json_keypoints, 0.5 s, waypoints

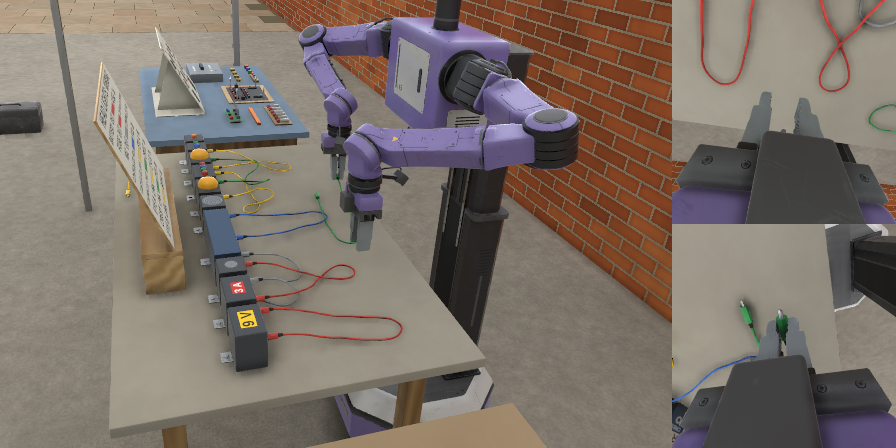R 264 -144 875, 0 0 -100, -99 10 0, 11. L 364 359 947, 0 0 -100, 3 -100 0, 30. Base. Camera 744 1380 1569, -27 -84 -47, -96 28 5
{"right": {"points": [264.6, -143.9, 994.9, 279.6, -145.3, 874.8, 248.9, -142.1, 874.9]}, "left": {"points": [363.7, 359.2, 1067.1, 364.3, 334.1, 947.1, 363.0, 384.0, 947.1]}, "base": [0.0, 0.0, 0.000]}

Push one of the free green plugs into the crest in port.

{"right": {"points": [316.3, -160.9, 999.0, 320.6, -169.0, 878.9, 311.2, -151.4, 879.0]}, "left": {"points": [363.6, 358.4, 1067.0, 364.7, 333.5, 947.0, 363.7, 383.3, 947.0]}, "base": [0.3, 0.0, 0.001]}
